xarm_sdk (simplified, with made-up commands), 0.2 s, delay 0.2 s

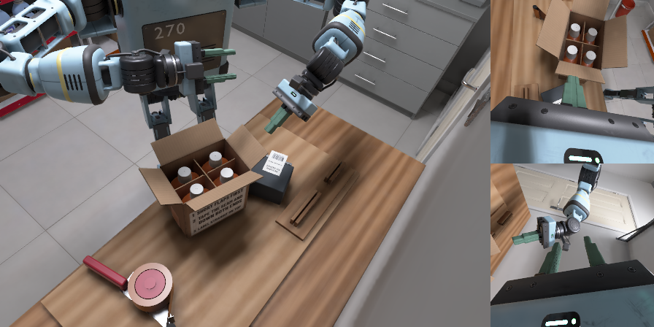R 406 -13 447, 11 99 -8, -43 12 89, 44. L 494 72 282, 9 -71 -70, -99 -12 -1, 0. Base. Camera 1008 -331 938, -52 34 -78, 46 88 8
right.set_servo_cartesian([406.1, -12.8, 447.2, 95.1, 26.1, 175.9])
right.set_gripper_position(339)
left.set_servo_cartesian([493.5, 72.2, 281.8, -179.2, -45.4, -83.8])
left.set_gripper_position(0)
base.move(0.0, 0.0, 0.0)

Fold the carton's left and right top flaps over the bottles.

right.set_servo_cartesian([501.8, -78.5, 461.0, 86.7, -17.9, 146.0])
left.set_servo_cartesian([493.6, 72.2, 281.7, -179.2, -45.4, -83.8])
base.move(0.1, -0.1, 0.0)
